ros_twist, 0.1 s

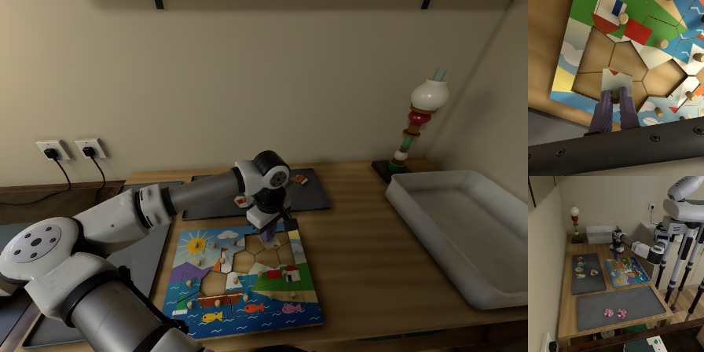R 604 65 74, 0 0 -100, -82 58 0, 11. Base. Camera 255 15 561, 77 14 -62, 18 -98 0

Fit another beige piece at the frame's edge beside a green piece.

twist: {linear: {x: -0.032, y: -0.122, z: -0.060}, angular: {x: 0.02, y: 0.00, z: -0.70}}
gripper: {position: 0.000}
cmd_vel: {linear: {x: 0.000, y: 0.000}, angular: {z: 0.00}}
